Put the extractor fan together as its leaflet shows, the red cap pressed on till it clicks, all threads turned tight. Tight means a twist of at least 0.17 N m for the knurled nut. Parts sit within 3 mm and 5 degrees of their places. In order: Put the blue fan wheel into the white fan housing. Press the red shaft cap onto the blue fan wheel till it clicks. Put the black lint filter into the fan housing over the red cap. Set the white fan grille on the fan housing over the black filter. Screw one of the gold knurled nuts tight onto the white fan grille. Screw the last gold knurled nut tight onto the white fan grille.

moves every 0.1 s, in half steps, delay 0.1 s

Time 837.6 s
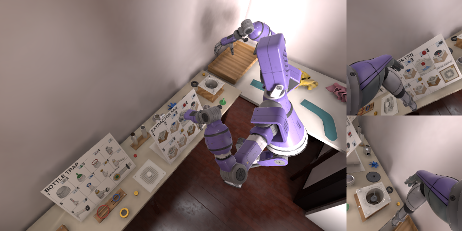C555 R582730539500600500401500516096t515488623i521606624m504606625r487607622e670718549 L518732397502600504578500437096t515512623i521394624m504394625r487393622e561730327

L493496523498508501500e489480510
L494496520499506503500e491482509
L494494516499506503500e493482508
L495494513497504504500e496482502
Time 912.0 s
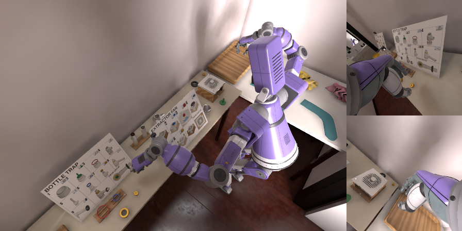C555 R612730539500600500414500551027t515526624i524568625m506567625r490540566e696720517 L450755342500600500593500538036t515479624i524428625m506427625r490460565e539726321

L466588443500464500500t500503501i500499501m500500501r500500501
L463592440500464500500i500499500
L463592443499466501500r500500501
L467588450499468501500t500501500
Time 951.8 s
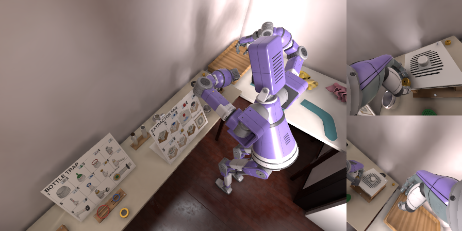C555 R612730539500600500414500551027t515526624i524568625m506567625r490540566e696720517 L567783500500600501597500476027t514475624i524432625m506432625r490460565e536717447

L500500500499470501500e517518514
hold
hold
hold
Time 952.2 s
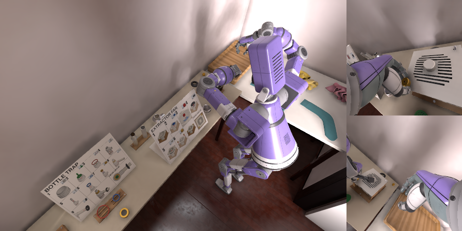C555 R612730539500600500414500551027t515526624i524568625m506567625r490540566e696720517 L567783500500600500600500501028t514475624i524432625m506432625r490460566e540720450

Lt501496500i500504500m500504500
hold
Lt500496500i500504500
Lt500501500i500505500m500504500
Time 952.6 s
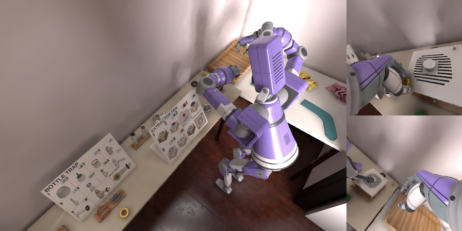C555 R612730539500600500414500551027t515526624i524568625m506567625r490540566e696720517 L567783500500600500600500501022t515472624i524436625m506436625r490460566e540720450

Lt500502500
Lt501500500i500501500m500499500
Lt501494499i499502499m500501499
Lt501488497i499504498m500503498r500500497
Lt501485496i499506498m500506498
Li499507498r500500497
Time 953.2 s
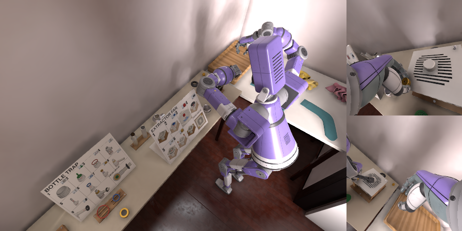C555 R612730539500600500414500551027t515526624i524568625m506567625r490540566e696720517 L567783500500600500600500501019t515471624i524438625m506437624r490460564e540720450

L499500499500510500500r500500497
L500500500500530500500e487470488
L500500500500554500500t501490498i499505499m499504499r500500497
L500500500500576500500t500492498i499504499m499503499r500499497
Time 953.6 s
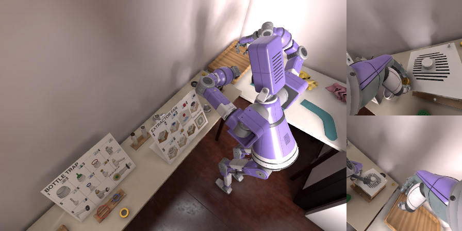C555 R612730539500600500414500551027t515526624i524568625m506567625r490540566e696720517 L567783500500600500599501487018t515471624i524439625m507438624r490460560e538718449

L499500501499592499500t500491498i499505498
L499500501499602499500t500490497i499506498m500504498r500499498
L500500500500604500500t500488497i499506498m500505498r500499498e434490430
L500500500501608499500e437492424
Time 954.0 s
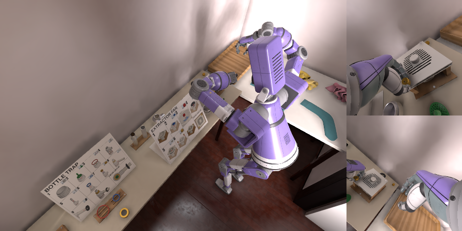C555 R612730539500600500414500551027t515526624i524568625m506567625r490540566e696720517 L567783500500600499570500429017t516471624i524439625m506438624r490459557e529714440

Re501498499 L500500500501610499500r500499499e445492424
L500500500501610499500r500499499
L500500500501602499500t499488497
L500502500500590497500
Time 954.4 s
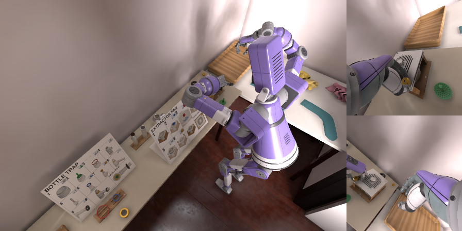C555 R612729539500600500414500551027t515526624i524568625m506567625r490540566e696720517 L567783500499600500501500400017t516470624i523438625m506438624r490457556e518712426

L501500501499576499500
L500500503501560499500e500494497
L500500503501544499500
L500500503501524499500
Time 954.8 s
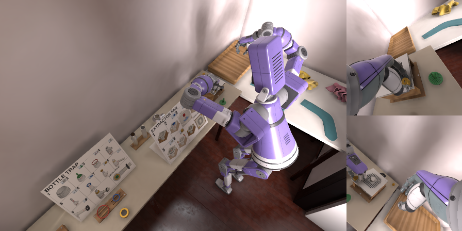C555 R612730539500600500414500551027t515526624i524568625m506567625r490540566e696720517 L568783500500600500452500412017t515471624i523439625m506438624r490457555e516710421

hold
L501500501500502500500
hold
hold
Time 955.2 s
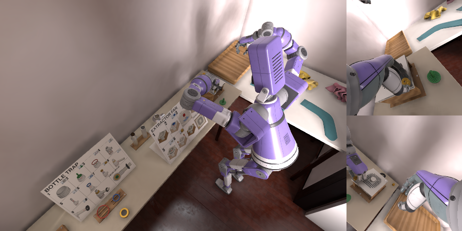C555 R612730539500600500414500551027t515526624i524568625m506567625r490540566e696720517 L568783500500600500446500416017t515471624i523439625m506438624r490457555e515711421

Lt499492498i500504499m500503499
L500500503500494500500t500498500i500501500m500501500
L500500503499476501500t500501500i500499500m500499500
L500502500499456501500t500501500i500498500m500498500
L501502499500436500500t500501500i500497500m500498500e500512503
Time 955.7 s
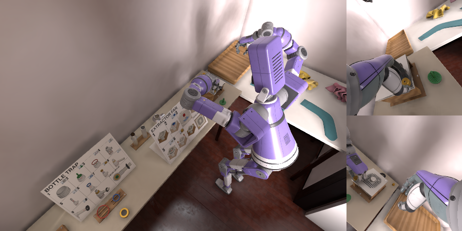C555 R612730539500600500414500551027t515526624i524568625m506567625r490540566e696720517 L568783500500600500452500412020t515473625i524438625m506438625r490457555e516710421

L500500500500422500500t500502500i500497500m500497500
L496500502500408500500
L497498503501398501500e529510551
Re504498498 L501500501501392501500i500498500m500498500r500502505
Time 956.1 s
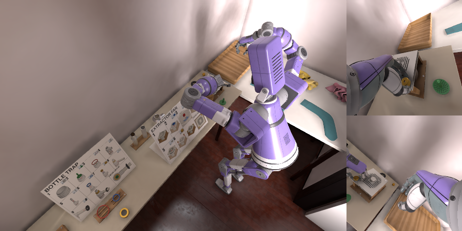C555 R612730539500600500414500551027t515526624i524568625m506567625r490540566e696720517 L567783500500600499502499400025t515475625i524435625m506435625r490457555e517712424

L501500501501392501500i500498500r500501505
L500498500500390500500r500501505e563508576
L500504497497392500500i500499501m501499501r500501506e565510571
L500500497499400501500e569502564
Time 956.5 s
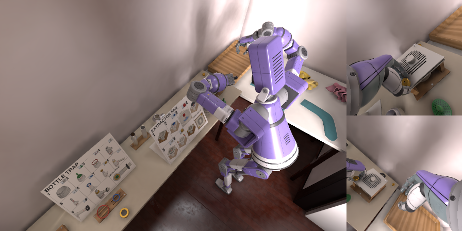C555 R612730539500600500414500551027t515526624i524568625m506567625r490540566e696720517 L567783501501600501570500429027t515475625i524433625m506433625r490459560e526714438

L501500499497412503500i500499500r500501504
L500498497499428501500
L500504497497446500500r500500501
L500500500499470501500e513522512
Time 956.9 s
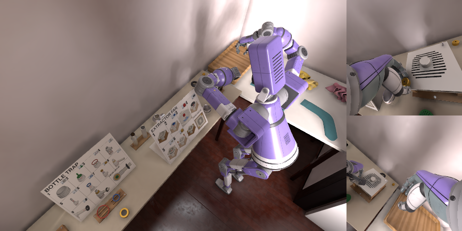C555 R612730539500600500414500551027t515526624i524568625m506567625r490540566e696720517 L567783500500600500599500486028t515475625i524432625m507432626r490460566e538716449

L501500499499488501500
L501500499
hold
Lt500497500i500502500m500502500
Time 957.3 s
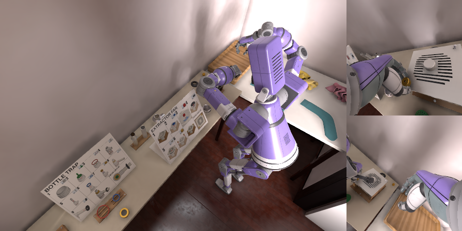C555 R612730539500600500414500551027t515526624i524568625m506567625r490540566e696720517 L567783500500600500600500500028t515475625i524432625m507432626r490460566e539719450

Lt500494500i500505500m500506500
Li500505500
Lt500495500i500505500m500506500
Lt500500499i500505500
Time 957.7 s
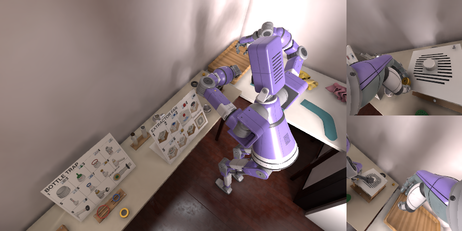C555 R612730539500600500414500551027t515526624i524568625m506567625r490540566e696720517 L567783500500600500600500499020t515471625i524436626m507437626r490460566e540719450

Lt500496499i500502500m500502499
Lt501490498i499503499m499504498r500500498
Lt502484496i499505498m499506497r500500497
L500500500500502500500t502483496i499506498m500507497r500500497
L499500501500516500500t502484495i499508497m500508496r500500497e497476494
L499500501500536500500m500508497r500500497e488462486
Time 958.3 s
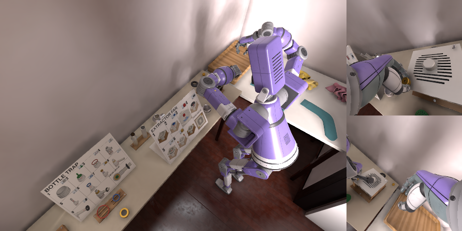C555 R612730539500600500414500551027t515526624i524568625m506567625r490540566e696720517 L567783500500600500600500499017t515470625i524437626m506438626r490460563e540719450

L499500501500560500500t501484495r500500497
L499500501500576500500r500500497
L499500501501588499500
L500500503501598499500r500499497
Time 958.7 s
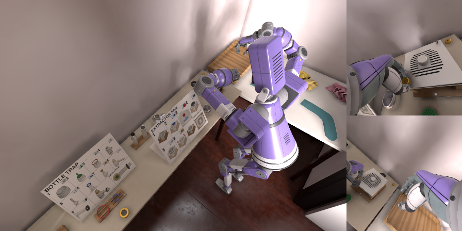C555 R612730539500600500414500551027t515526624i524568625m506567625r490540566e696720517 L567783500500600500592500462017t515470624i524438625m506438625r490460560e535713446

L500500503500602500500
L501500501500598500500e445490432
L501500501501592499500i498506498r500499499
L501500501501584499500
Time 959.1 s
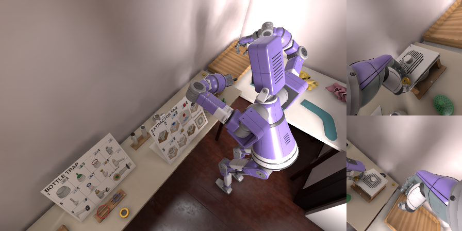C555 R612730539500600500414500551027t515526624i524568625m506567625r490540566e696720517 L567783500499600500546500411017t515470624i524438625m506439625r490459557e523712433

L501500501501568499500
L501500501500550500500r500499499
L501498501500530500500
hold
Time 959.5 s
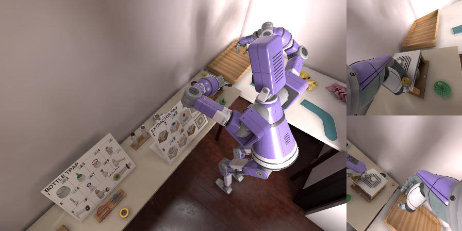C555 R612730539500600500414500551027t515526624i524568625m506567625r490540566e696719517 L567783500499600500498500400017t515470624i523438625m506439626r490458556e517711424

hold
L501500501t501486496m500506497
L501500501499496499500t500494499i500502500m500503499
L501500501499476499500t500501500i500499500m500499500e506496511
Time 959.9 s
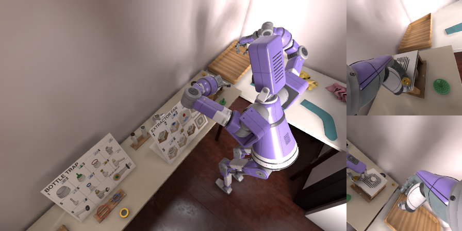C555 R612730539500600500414500551027t515526624i524568625m506567625r490540566e696719517 L567783500500600500493500400017t515470625i523438625m506439625r490457555e516711423

L501500501500452500500t500501500i500499500m500499500
L500500500500426500500t500501500i500498500m500498500
L500500500500406500500t501501500i500497500m500498500e539502558
L500502500500394500500t501503500i500496500m500496500
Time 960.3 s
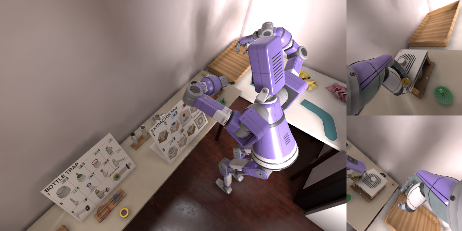C555 R612729539500600500414500551027t515526624i524568625m506567625r490540566e696720517 L567783500501600500531499405022t514473625i523436625m506436626r490457555e519712428

L500500500500390503500i500498500
L500500500500386503500i500499500m500497500r500501503e569516576
L499500499500386503500t500500499i500499500r500503506
L499498499499394501500r500502508
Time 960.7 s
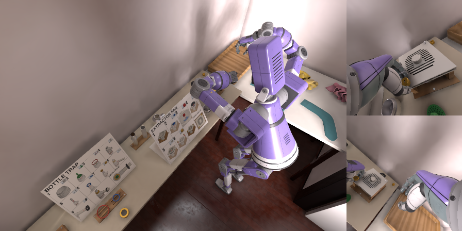C555 R612730539500600500414500551027t515526624i524568625m506567625r490540566e696720517 L567783500501600500588499453028t515476625i523433625m506432626r490458557e530714442

L500500497499406501500t500499500e547548541
L501500499499426501500r500500504
L501502499499446501500
L500500500499470501500r500500502
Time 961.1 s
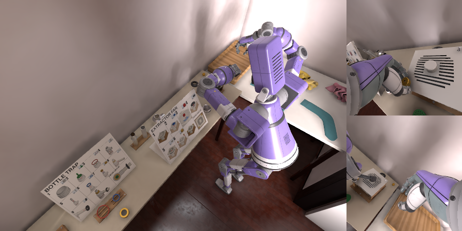C555 R612730539500600500414500551027t515526624i524568625m506567625r490540566e696720517 L567783500501600500599499512028t515475625i523432625m506432626r490460565e540722451

hold
L499500499500498500500
hold
hold
